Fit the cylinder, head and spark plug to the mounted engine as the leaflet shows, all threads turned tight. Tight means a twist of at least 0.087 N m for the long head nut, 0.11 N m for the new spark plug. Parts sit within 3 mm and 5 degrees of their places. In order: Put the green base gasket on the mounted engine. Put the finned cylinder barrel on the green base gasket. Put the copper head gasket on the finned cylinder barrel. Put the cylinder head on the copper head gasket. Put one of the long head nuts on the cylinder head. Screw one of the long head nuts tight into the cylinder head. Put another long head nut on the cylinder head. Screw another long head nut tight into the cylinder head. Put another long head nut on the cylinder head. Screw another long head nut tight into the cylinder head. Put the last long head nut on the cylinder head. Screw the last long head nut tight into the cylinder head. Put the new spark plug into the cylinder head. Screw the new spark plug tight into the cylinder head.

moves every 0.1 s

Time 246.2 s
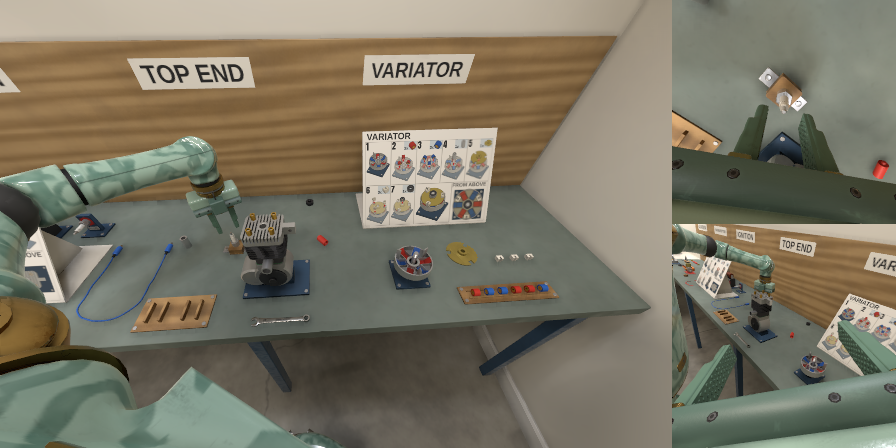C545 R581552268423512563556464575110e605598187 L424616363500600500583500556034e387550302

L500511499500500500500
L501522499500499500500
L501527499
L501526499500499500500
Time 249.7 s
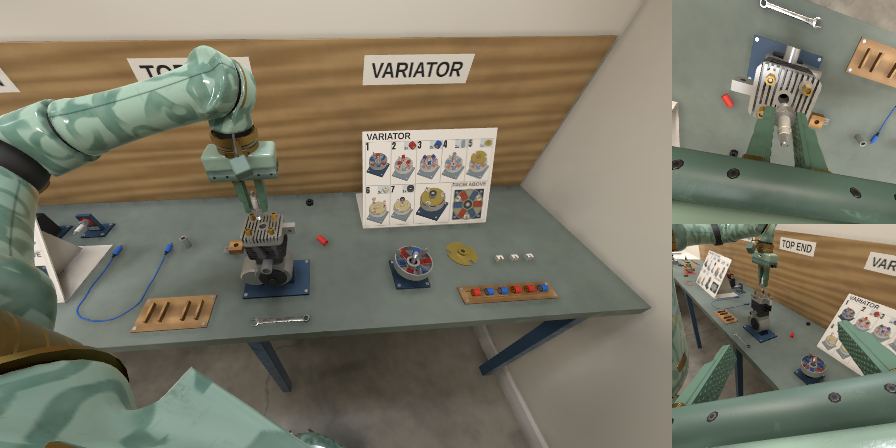C545 R581552268423512563556464575110e605598187 L460577337500600500401500485020e395536311

hold
hold
L500500500
L500502500
L500504500
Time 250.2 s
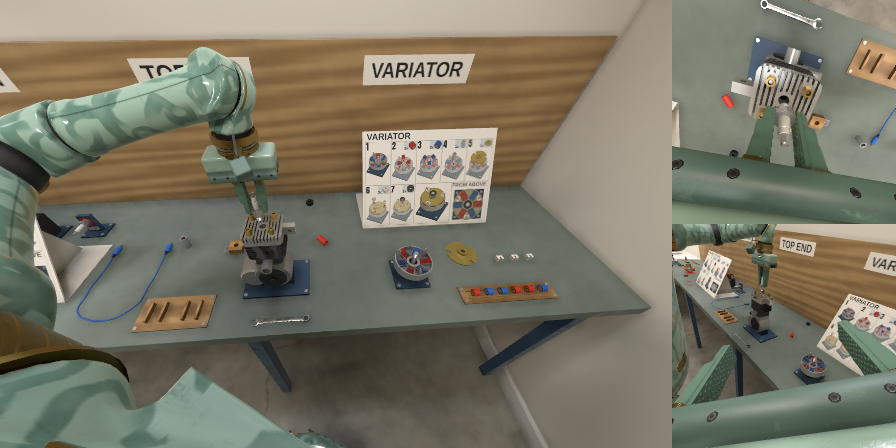C545 R581552268423512563556464575110e605598187 L460577337500600500401500485020e395536311

L500505500
L500505500
L500505500
L500505500
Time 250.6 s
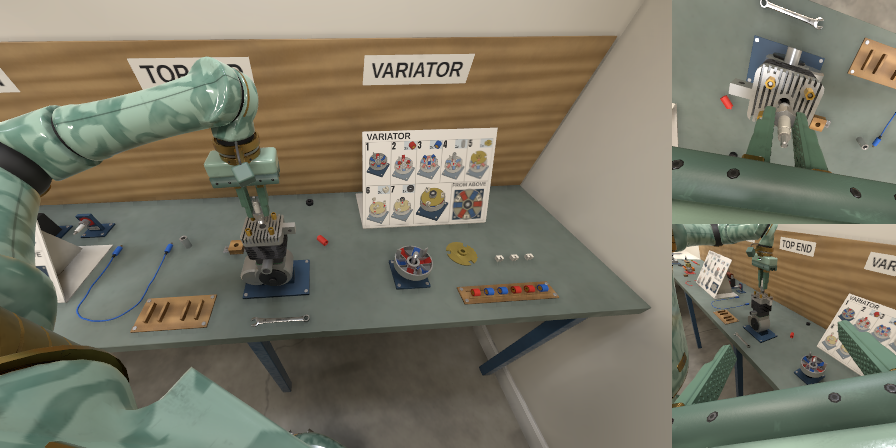C545 R581552268423512563556464575110e605598187 L460579337500600500401500485020e395537311

L500505500
L500505500500499500500
L500504499500496500500
L500504499500493500500
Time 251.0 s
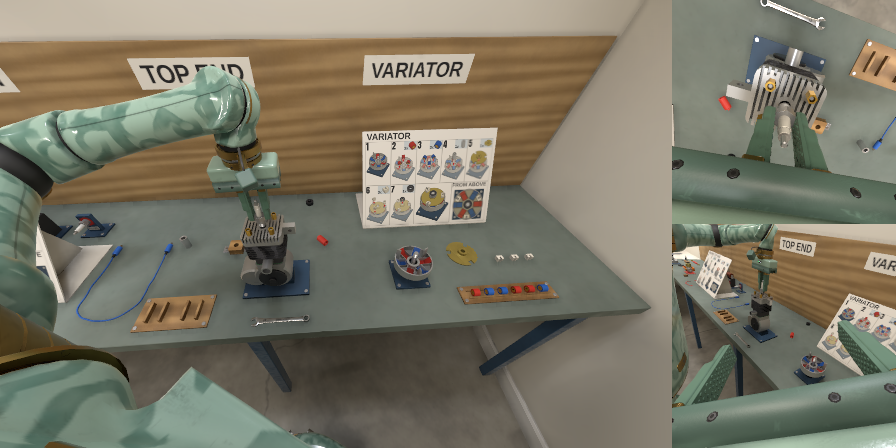C545 R581552268423512563556464575110e605598187 L461582337500600500402500482020e395538311

L499503500500488500500
L499502500500484500500
L500501499500483500500
L500501499500484500500
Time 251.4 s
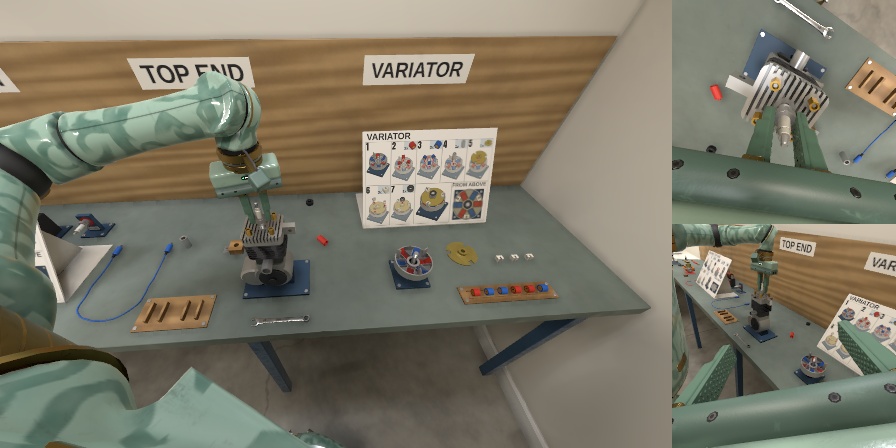C545 R581552268423512563556464575110e605598187 L460583337500600500408500461020e394538311

L500502500500487500500
L500503500500490500500
L500502500500494500500
hold
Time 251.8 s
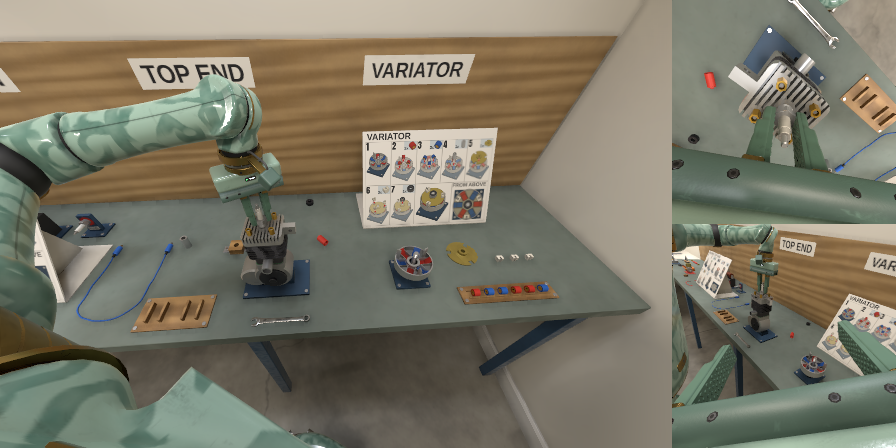C545 R581552268423512563556464575110e605598187 L460584337500600500415500447020e395538311

hold
L500500499500523500500
L501501499500547500500
L501501499500555500500
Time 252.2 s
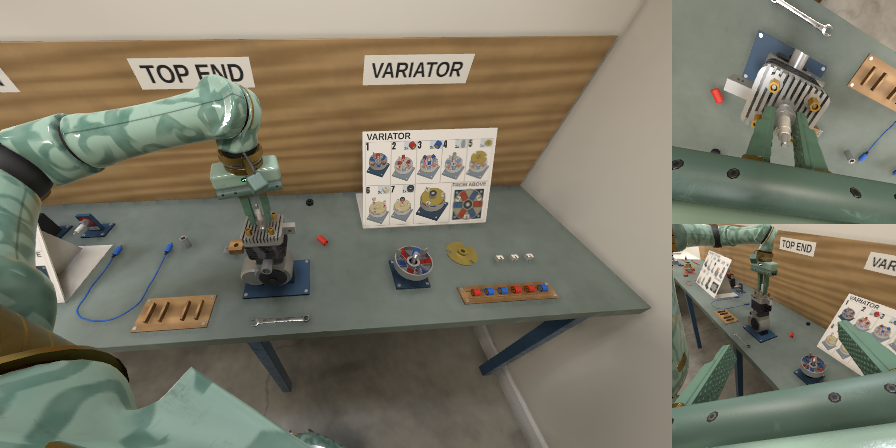C545 R581552268423512563556464575110e605598187 L460584337500600500405500469020e395539311

L501501499500555500500
L501501499499555500500
L501501499499555500500
L500501499500555500500
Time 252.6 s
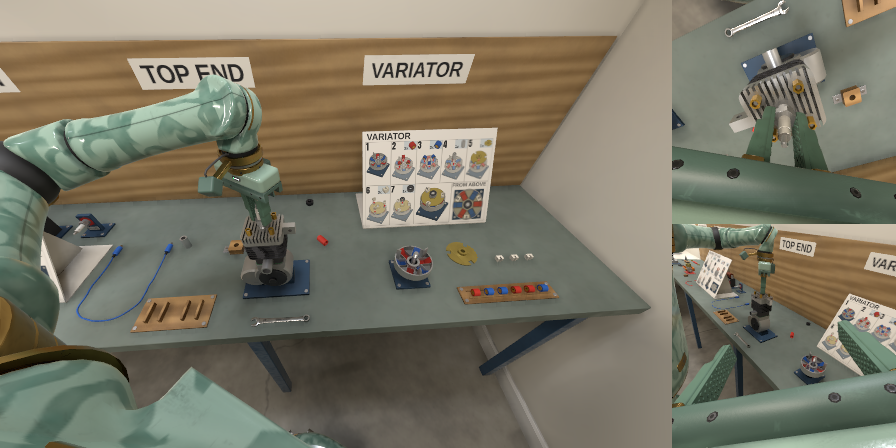C545 R581552268423512563556464575110e605598187 L461584337500600500418500558020e395541311

L500501499500556500500
L500501499499556500500
L500501499500555500500
L500501499500555500500
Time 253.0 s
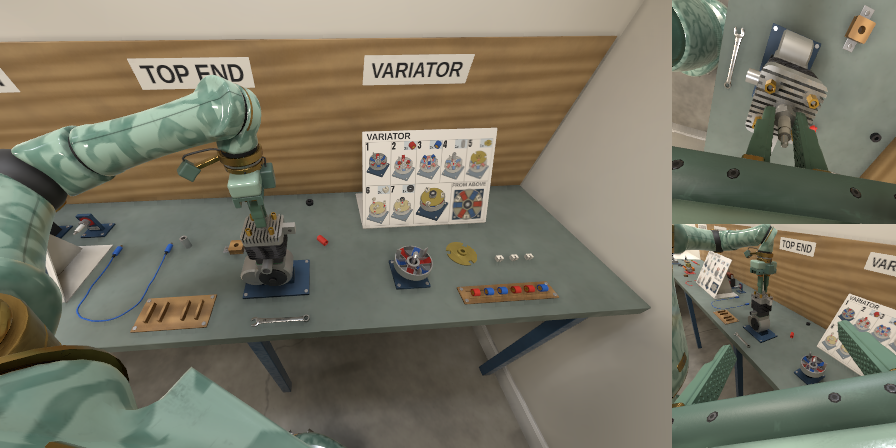C545 R581552268423512563556464575110e605598187 L461584337500600500488500599020e395544311

L500501499500555501500
L500501499500555500500
L500501500500555500500
L500501500500555500500
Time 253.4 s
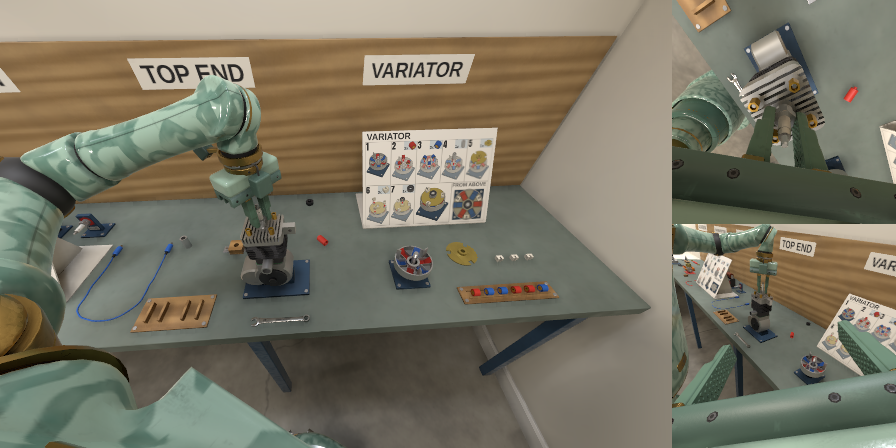C545 R581552268423512563556464575110e605598187 L461584337500600500566500575020e396547311

L500501500500555500500
L500501500500555500500
L500501500500555500500
L500501500500555500500
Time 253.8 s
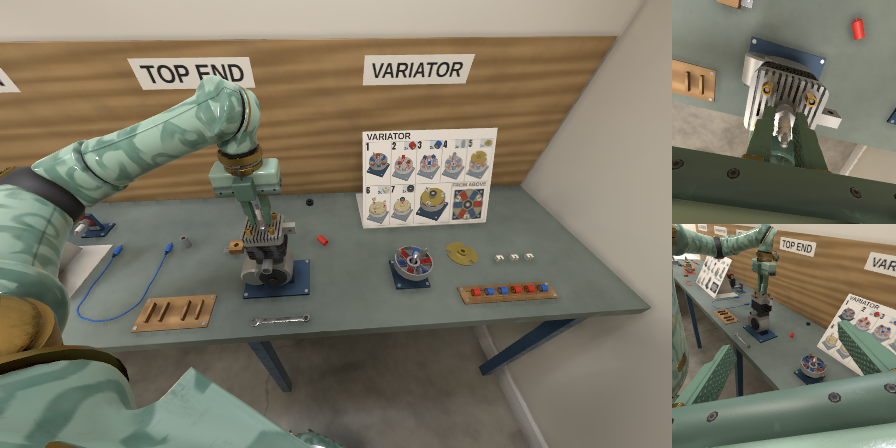C545 R581552268423512563556464575110e605598187 L461584336500600500600500502020e397551311

L500501500501555500500e502506500
L500501500501555500500
L500501500500555500500e501502500
L501501500500555500500e500500500
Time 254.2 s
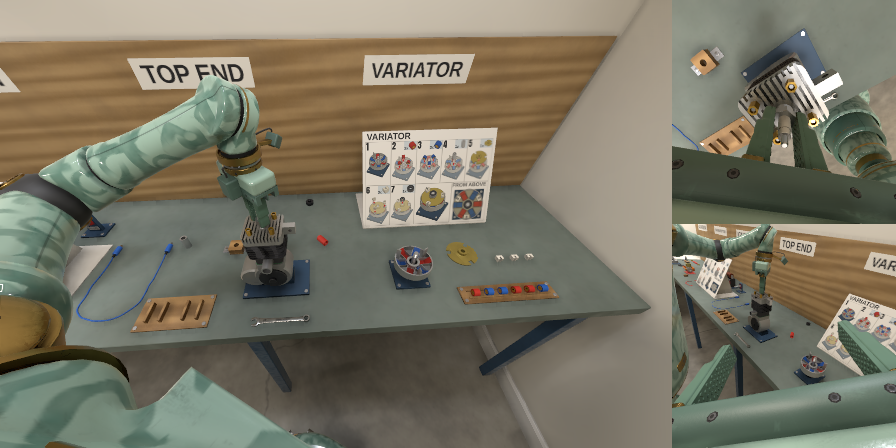C545 R581552268423512563556464575110e605598187 L460584337500600500569500427020e397553311

L501501500500555500500e500501500
L501501500500555500500e500502500
L501501500500551500500
L501501500500532500500
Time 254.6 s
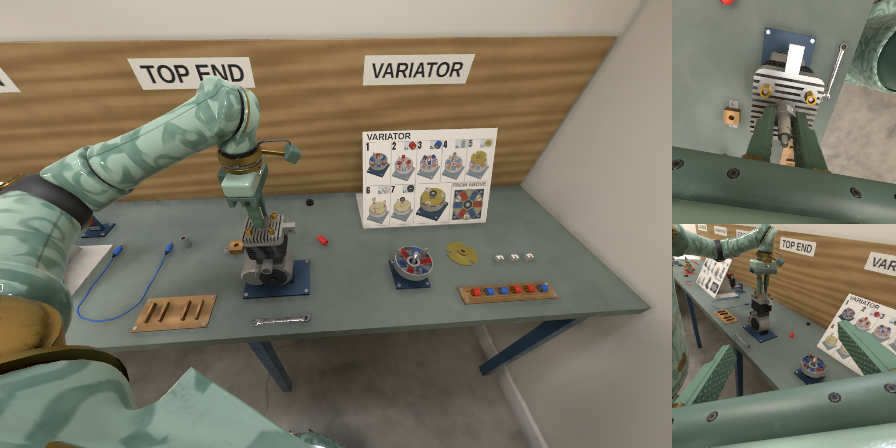C545 R581552268423512563556464575110e605598187 L460584337500600500495499400020e398553311

hold
L501501500500502500500
hold
hold
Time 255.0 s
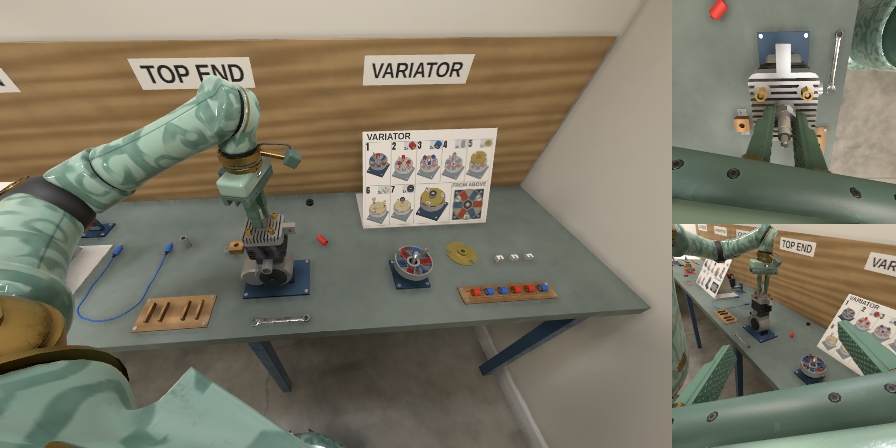C545 R581552268423512563556464575110e605598187 L460584337500600499484499401020e398554311

L500500500500500500500
hold
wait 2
L501500500500498500510
L501501500500493500509
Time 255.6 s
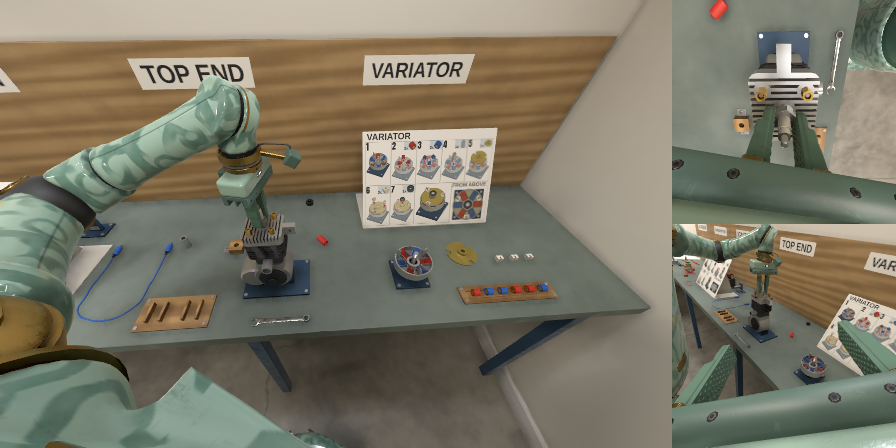C545 R581552268423512563556464575110e605598187 L460584337500600499486499401030e398554311

L501501499500474500500
L500500499501454500500
L500499499501445500500
L500499499500443499500
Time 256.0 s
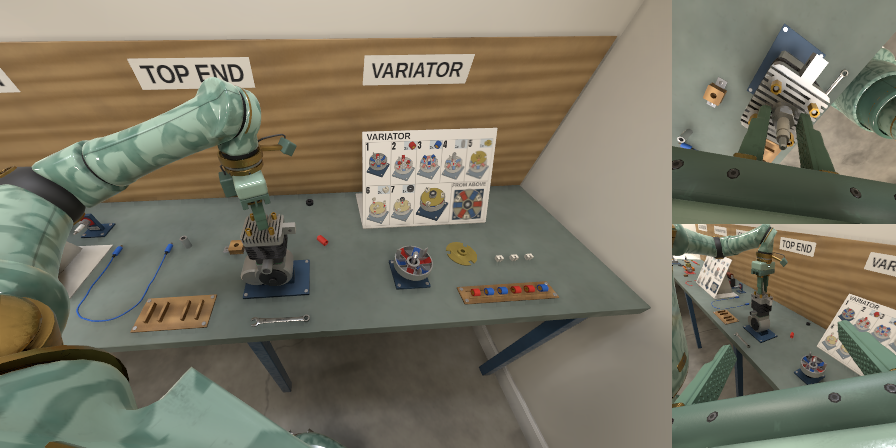C545 R581552268423512563556464575110e605598187 L461585337500600500543500410029e397550311

L500499500500443500500
L500499500500443500500
L500500500500443500500
L500500499500443500500
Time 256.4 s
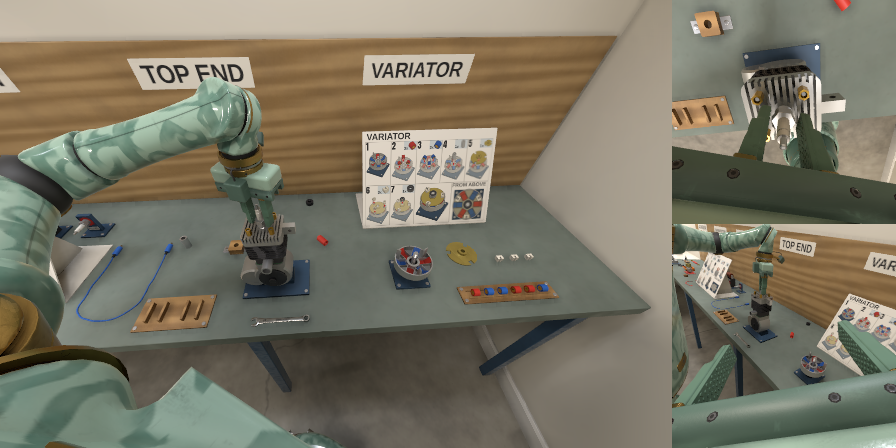C545 R581552268423512563556464575110e605598187 L461585337500600500599500485029e395546311

L500499500500443500500
L500499500500443500500
L500499500500443500500
L500499500500443500500
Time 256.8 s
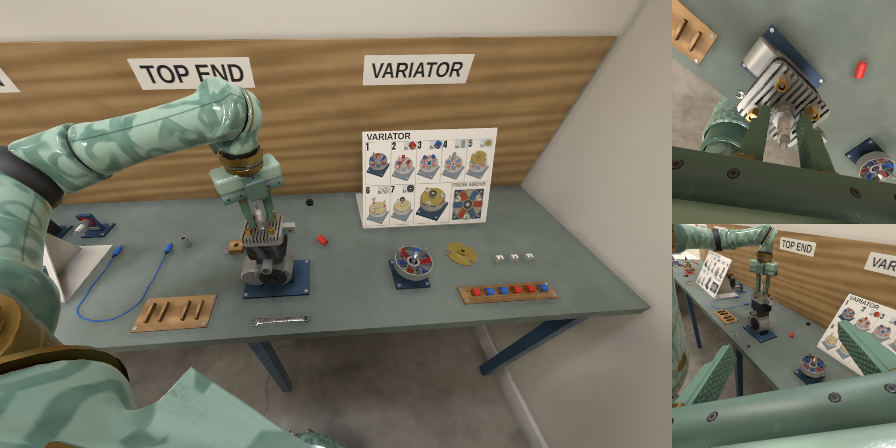C545 R581552268423511563556464575110e605598187 L461585337500600500575500566029e395542311

L500500500500443500500
L500500500500443500500
L500499500500443500500
L500499500501443500500
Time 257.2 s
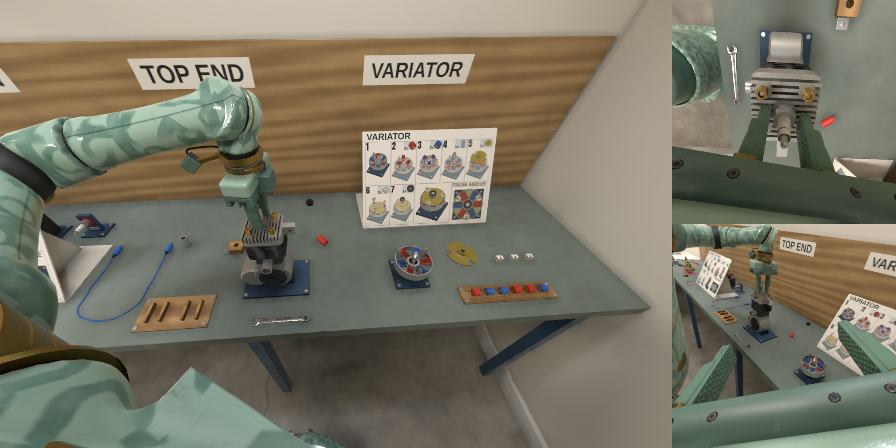C545 R581552268423511563556464575110e605598187 L461585337500600500509500600029e395540311

L499500500500443500500
L499500500500443500500
L500499500500443500500
L500499499500443500500
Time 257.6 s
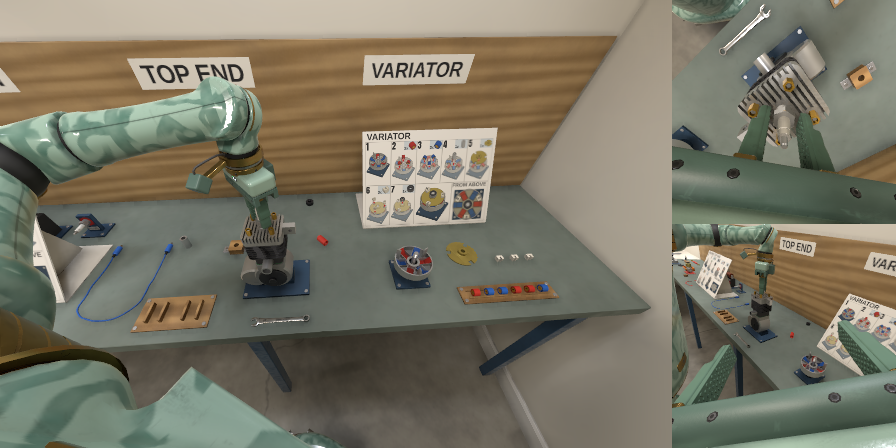C545 R581552268423512563556464575110e605598187 L461585337500600500423500563029e394537310

L500500499500443500500
L499500499500443500500
L500499500500443500500
L500499500501447500500
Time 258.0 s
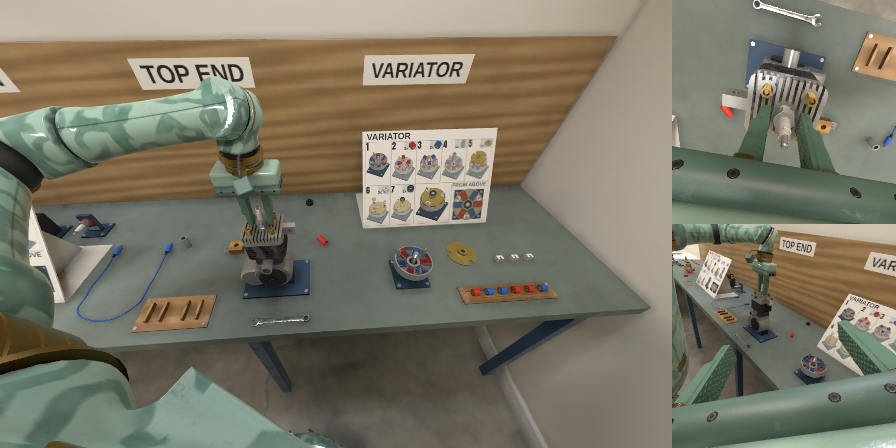C545 R581552268423512563556464575110e605598187 L461585337500600500402500482029e394535310

L500500499501467500500
L499500499500488500500
L499499500
L500499500
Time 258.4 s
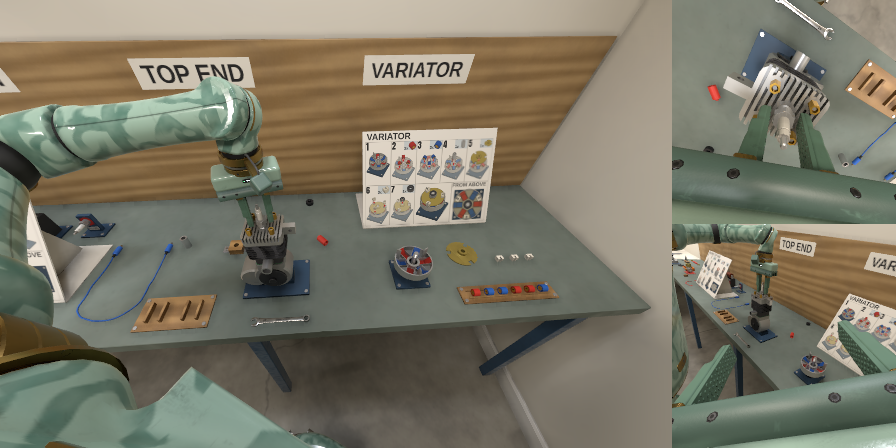C545 R581552268423512563556464575110e605598187 L461585337500600500407500463029e394534310

L500500500500501499471
hold
L500500499500505500500
L500499499500525500500
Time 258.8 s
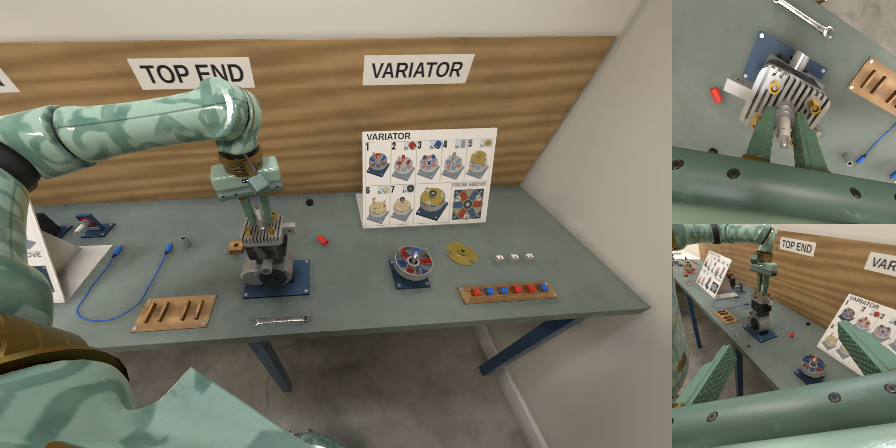C545 R581552268423512563556464575110e605598187 L461585337500600500404500471020e394535310

L500499499500546500500
L499500499500555500500
L499500499500556500500
L499500499500556501500
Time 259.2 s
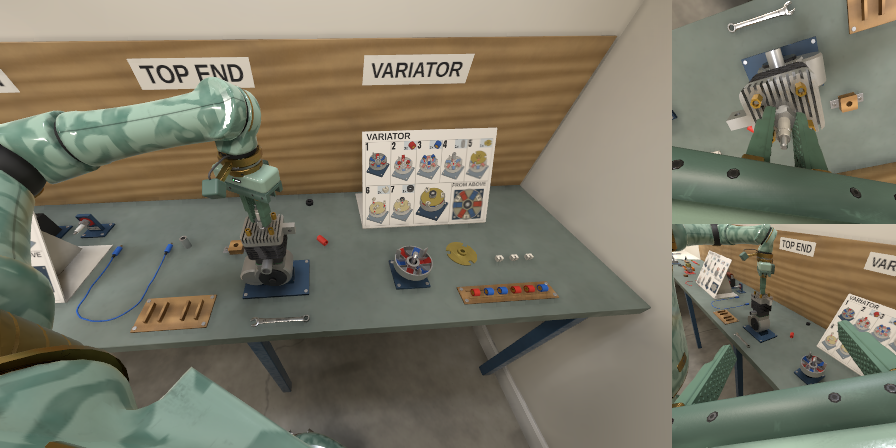C545 R581552268423512563556464575110e605598187 L460585337500600500414500550020e394537310

L499500500500557500500
L499500500500557500500
L499500500500556501500
L499500500500556501500
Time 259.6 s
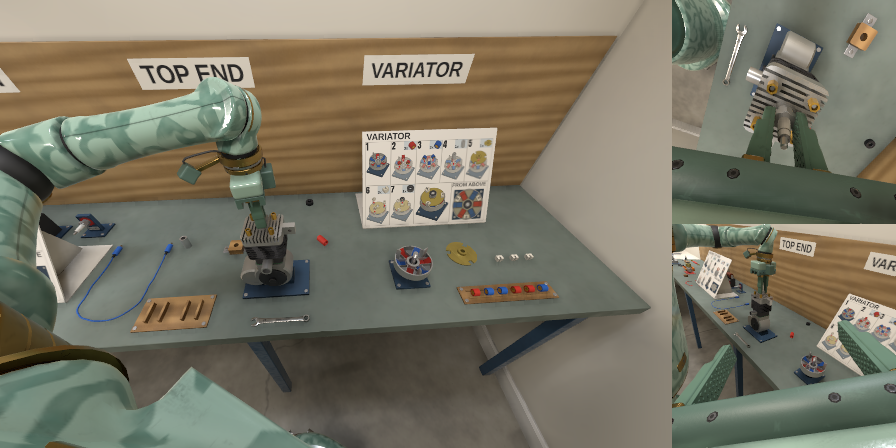C545 R581552268423512563556464575110e605598187 L461585337500600500482500598020e394539310

L499500500500557500500
L499500500500557500500
L499500501500557501500
L499500501500556500500
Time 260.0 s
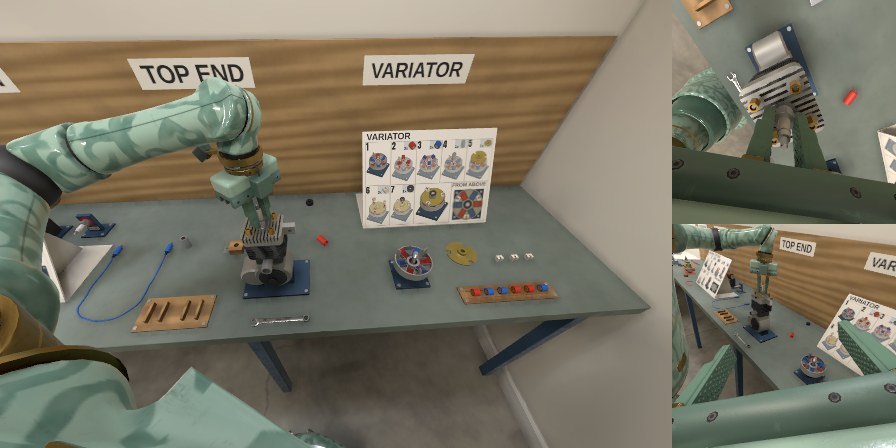C545 R581552268423511563556464575110e605598187 L461585337500600500554500584020e395542311

L499500501500556500500
L499500501500557500500
L500500501501557500500
L500500501501556500500
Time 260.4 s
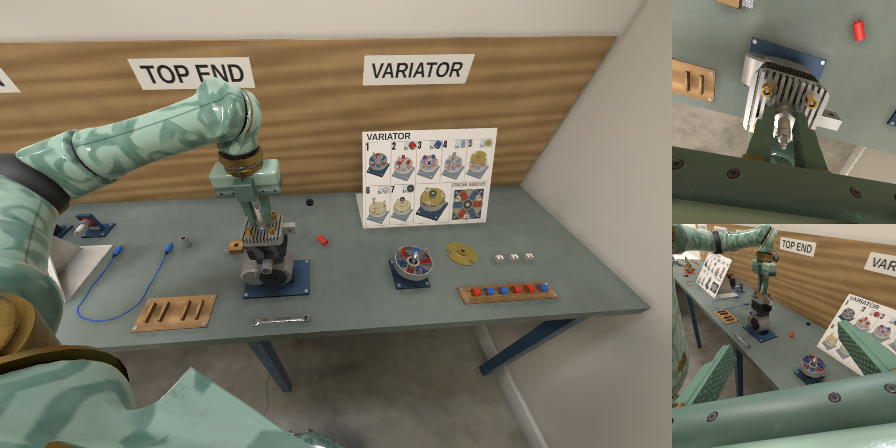C545 R581552268423512563556464575110e605598187 L461585337500600500600500503020e395545311

L500500501500556500500
L500500501500557500500
L500500501501557500500
L501500501501556500500
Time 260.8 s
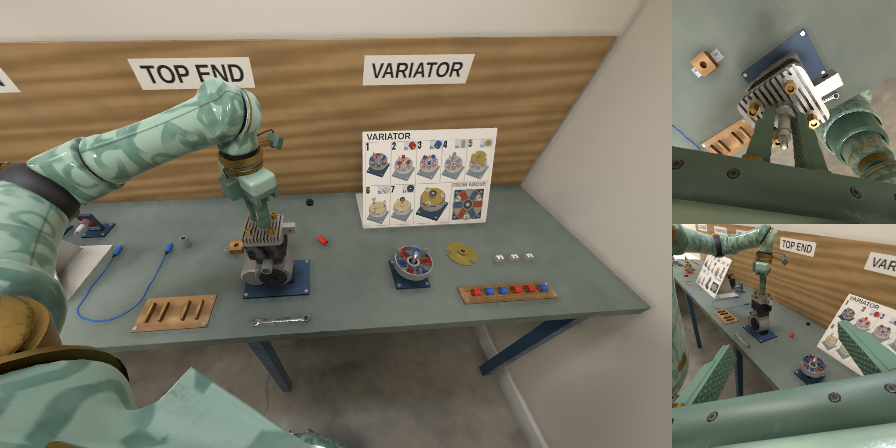C545 R581552268423512563556464575110e605598187 L460585337500600500567500426020e396549311

L501500501500556500500
L501500501500557500500
L501500500500553499500
L501500500500532499500
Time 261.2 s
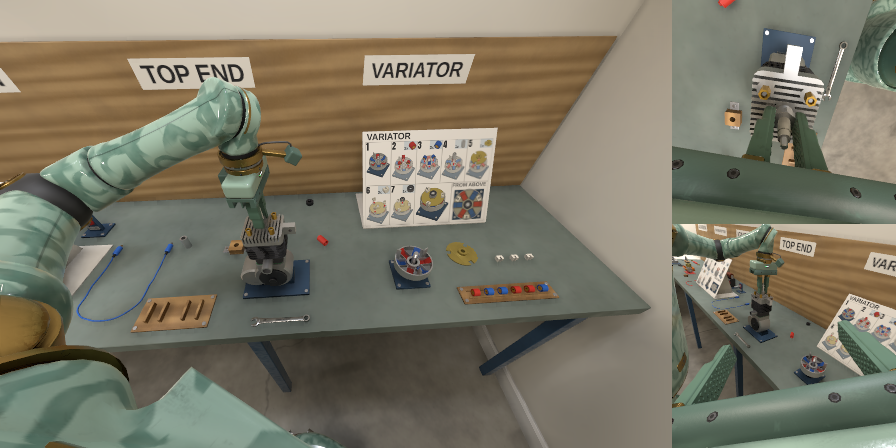C545 R581552268423512563556464575110e605598187 L460585337500600500495500400020e397553311

L501500500500511500500
hold
hold
L501500500500499500510
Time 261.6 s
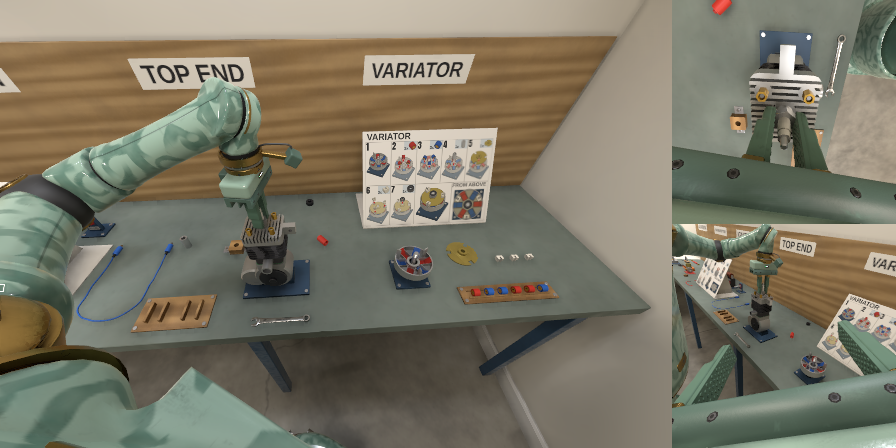C545 R581552268423512563556464575110e605598187 L460585337500600500491500400024e398553311

L501500500500494499509
L500499500500474499500
L500499500500453500500
L500500500500445500500
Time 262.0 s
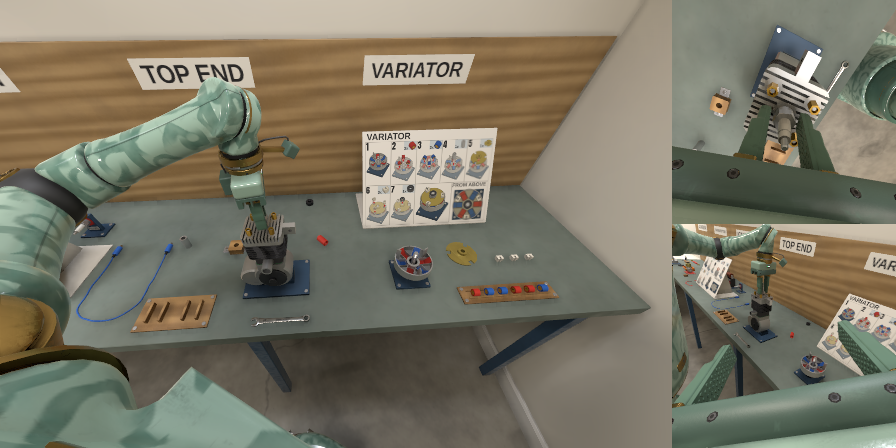C545 R581552268423512563556464575110e605598187 L461585337500600500539500408029e397551311

L500500500500443500500
L499499499500443500500
L499499500500443500500
L500499500500443500500
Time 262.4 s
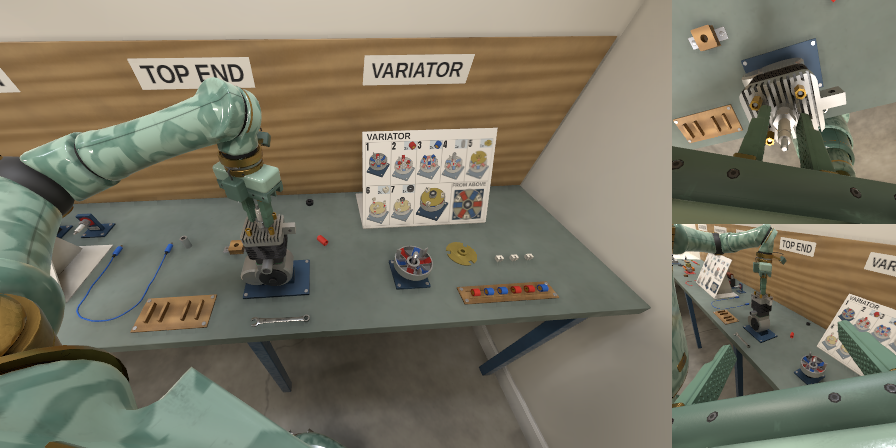C545 R581552268423512563556464575110e605598187 L461585337500600500595500470029e396546311

L500499499500443500500
L499500499500443500500
L499500500500443500500
L500499500500443500500
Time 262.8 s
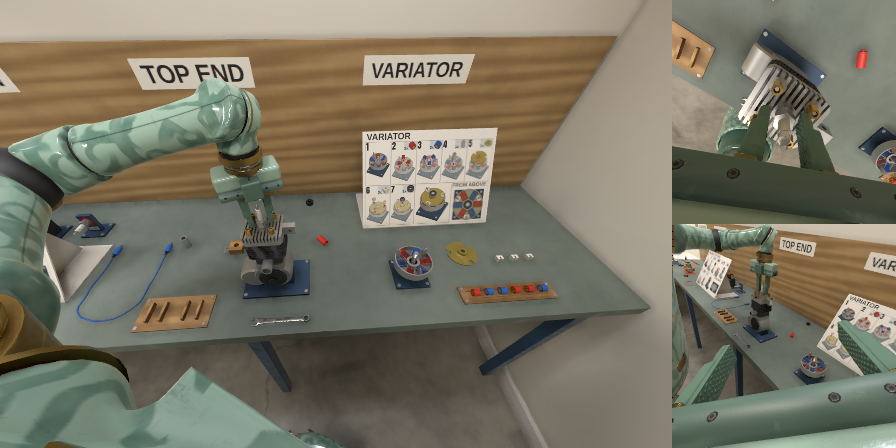C545 R581552268423512563556464575110e605598187 L460585337500600500584500554029e395543311

L500499499500443500500
L500500500500443500500
L500500500500443500500
L500499499500443500500
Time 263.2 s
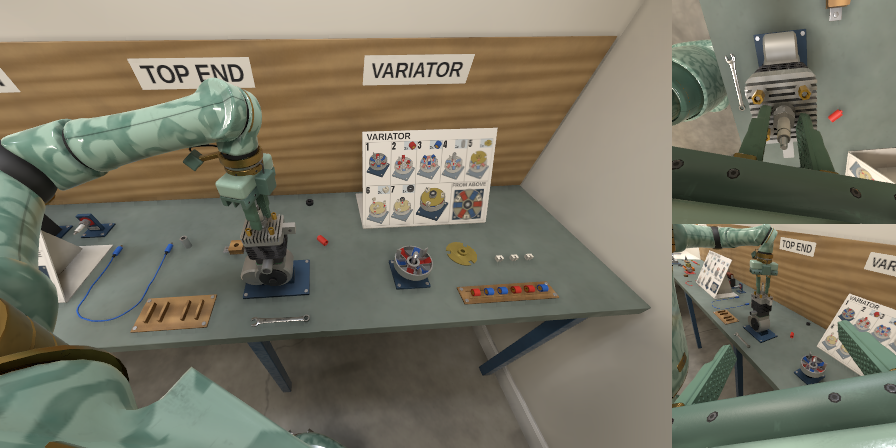C545 R581552268423512563556464575110e605598187 L461585337500600500524500597029e394540311

L499499500500443500500
L499500500500443500500
L500500500500443500500
L500499499500443500500
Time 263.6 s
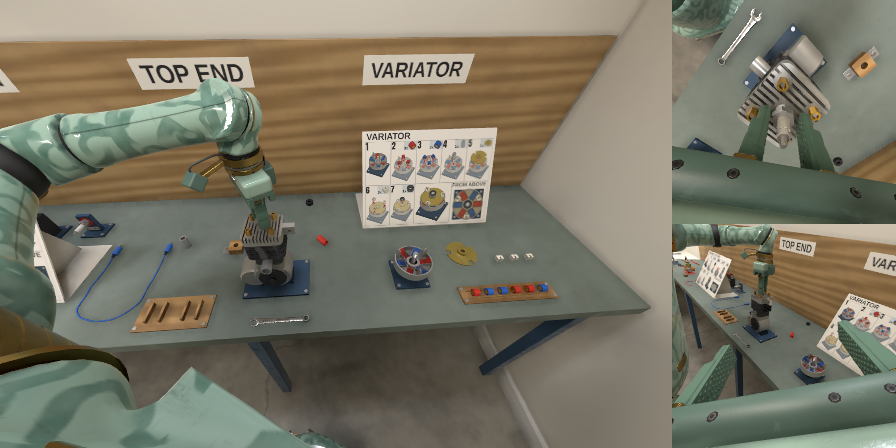C545 R581552268423512563556464575110e605598187 L461585337500600500441500581029e394538310

L499499499500443500500
L499499499500443500500
L500500500500443500500
L500500500500443500500
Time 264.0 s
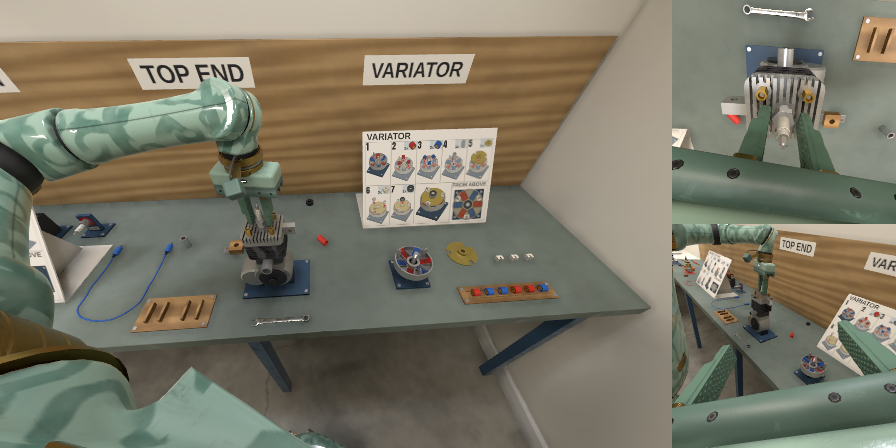C545 R581552268423512563556464575110e605598187 L460585337500600499400500497029e394536310

L500499500501447500500
L500499499501467500500
L500499499500488500500
hold
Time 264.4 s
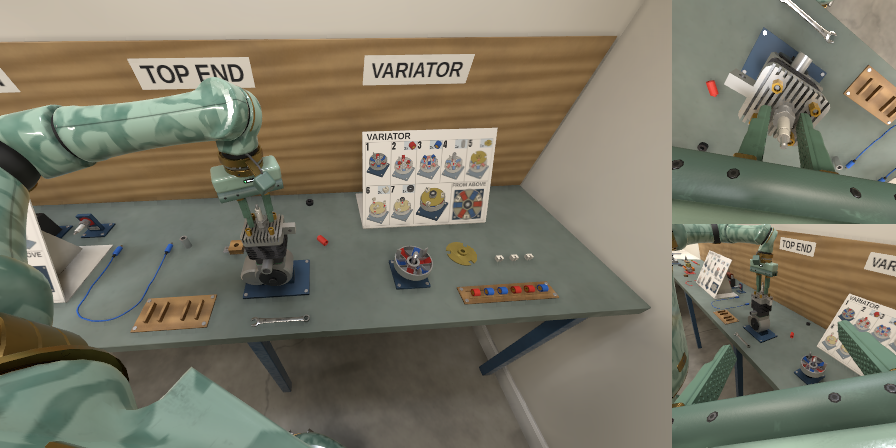C545 R581552268423512563556464575110e605598187 L460585337500600500410500457029e394534310

L500500500
L500500500500501500471
hold
L500500500500505500500
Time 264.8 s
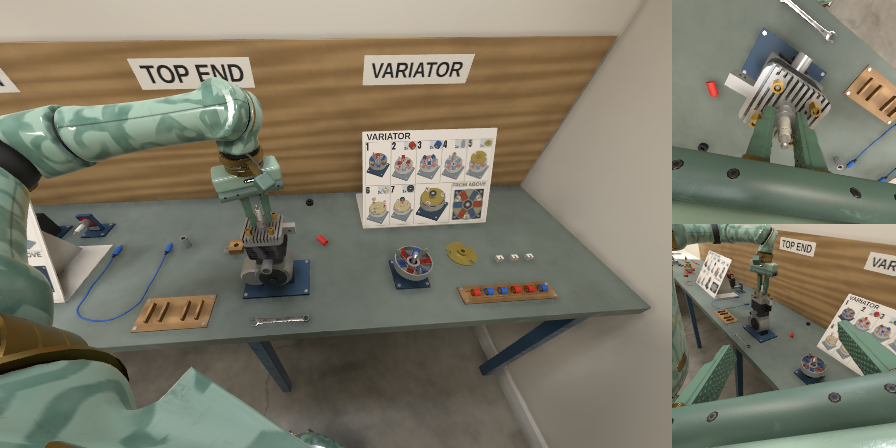C545 R581552268423512563556464575110e605598187 L461585337500600500409500459020e394535310

L500500500500525500500
L500500500500546500500
L500500500500556500500
L500500500500557500500
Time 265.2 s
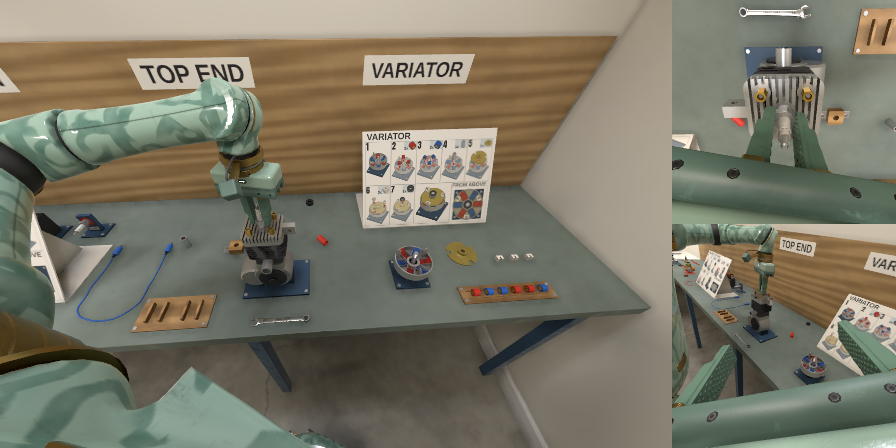C545 R581552268423512563556464575110e605598187 L461585337500600500403500526020e394536310

L500500500499557500500
L500500500499557500500
L500500500500557500500
L500500500500557500500
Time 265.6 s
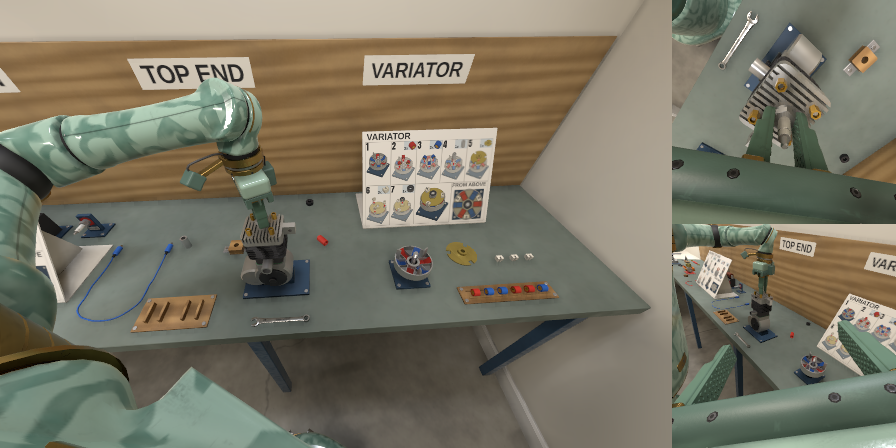C545 R581552268423512563556464575110e605598187 L461585337500600500457500590020e394539311

L500500500500557500500
L500500500500558500500
L500500500500558500500
L500500500500557501500
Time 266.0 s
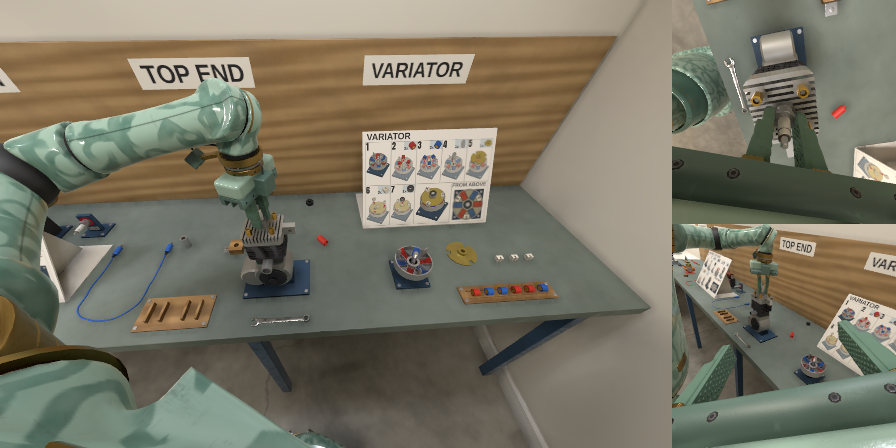C545 R581552268423512563556464575110e605598187 L461585337500600500541500591020e394541311

L500500500500557501500
L500500500500557500500
L500500500500557500500
L500500500500557501500
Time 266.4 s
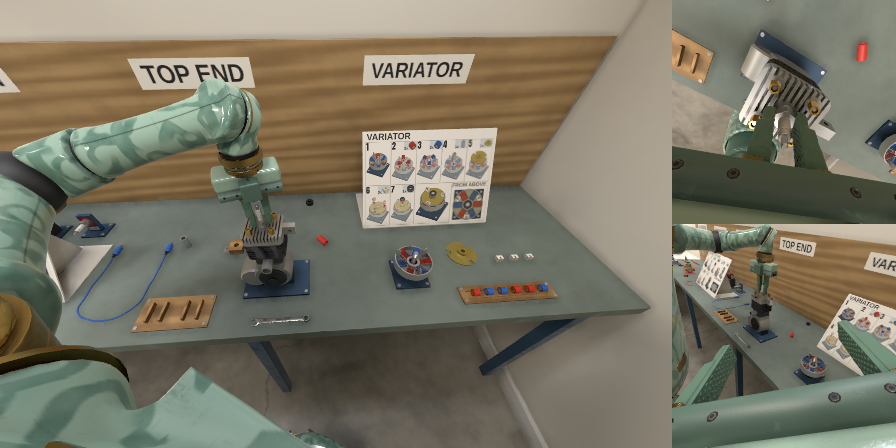C545 R581552268423512563556464575110e605598187 L461585337500600500593500538020e395544311

L500500500500557500500
L500500500500557500500
L500500501500557500500
L500500501500557500500
